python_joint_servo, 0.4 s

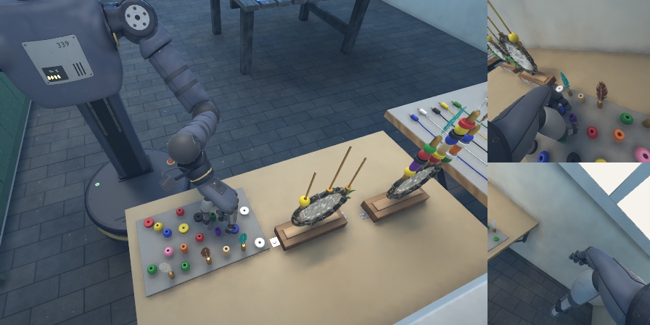R joints 99 51 -67 108 -107 95 -127, 540 -220 1034, 0 0 -100, 100 0 0, 96, tips 15 -12 123, 21 106 124, 4 106 125, -13 107 122, -28 104 102. L joints 33 23 -23 100 5 -91 74, 631 242 762, 25 -24 -94, -68 -73 0, 16, tips 16 -25 125, 16 -68 126, 7 -44 74, -10 -40 66, -22 -39 60. Torso joints 549. Base. Camera 907 179 1362, -57 27 -77, 41 91 2
right.servo_j([1.722, 0.892, -1.177, 1.890, -1.860, 1.662, -2.217])
right.gripper.move(0.096)
right.move_thumb(0.015, -0.012, 0.123)
right.move_index(0.021, 0.106, 0.124)
right.move_middle(0.004, 0.106, 0.125)
right.move_ring(-0.013, 0.107, 0.122)
right.move_little(-0.028, 0.104, 0.102)
left.servo_j([0.572, 0.396, -0.401, 1.738, 0.086, -1.585, 1.296])
left.gripper.move(0.016)
left.move_thumb(0.016, -0.025, 0.125)
left.move_index(0.016, -0.068, 0.126)
left.move_middle(0.007, -0.044, 0.074)
left.move_ring(-0.010, -0.040, 0.066)
left.move_little(-0.022, -0.039, 0.060)
torso.move(0.549)
base.move(0.000, 0.000, 0.000)

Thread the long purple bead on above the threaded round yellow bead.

left.servo_j([0.550, 0.395, -0.405, 1.722, 0.073, -1.549, 1.305])
left.gripper.move(0.006)
left.move_thumb(0.015, -0.032, 0.125)
left.move_index(0.016, -0.060, 0.126)
left.move_middle(0.006, -0.044, 0.074)
left.move_little(-0.021, -0.039, 0.060)
